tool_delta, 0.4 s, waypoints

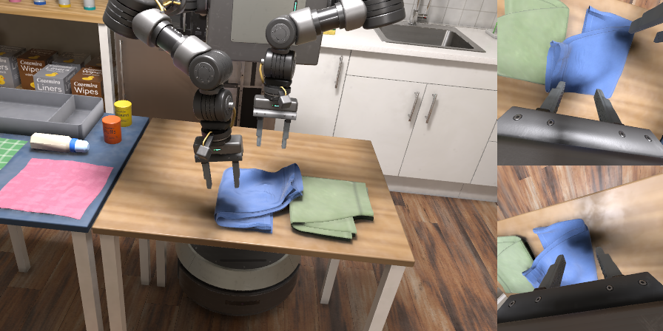R -9 623 919, 16 99 -1, -99 16 5, 57. L 112 573 1051, 1 99 -17, -100 2 6, 56. Base. Camera 723, 5 53 85, 100 -9 0

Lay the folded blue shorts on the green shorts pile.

R501503520500500500498 L485595545504507500500 B500500500
